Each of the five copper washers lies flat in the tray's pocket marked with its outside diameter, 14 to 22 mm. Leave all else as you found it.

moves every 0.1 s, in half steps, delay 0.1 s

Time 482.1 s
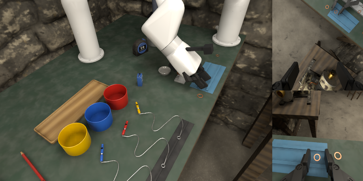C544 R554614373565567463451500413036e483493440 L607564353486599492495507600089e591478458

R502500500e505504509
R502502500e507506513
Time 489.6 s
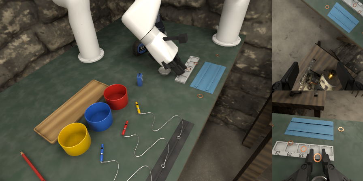C544 R536612391564569468455500410021e471489460 L607564353486599492495507600089e591478458

R498506502502500502500
hold
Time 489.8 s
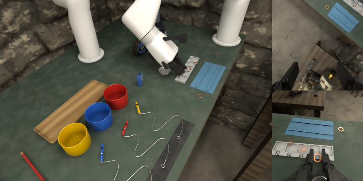C544 R536612391564569468455500410020e472489461 L607564353486599492495507600089e591478458

R498506502500500500496
R498506502500500500509
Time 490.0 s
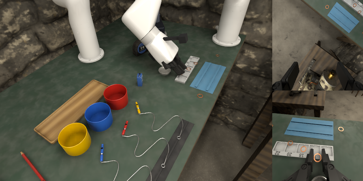C544 R536612391564570468455500411020e471489460 L607564353486599492495507600089e591478458

hold
hold
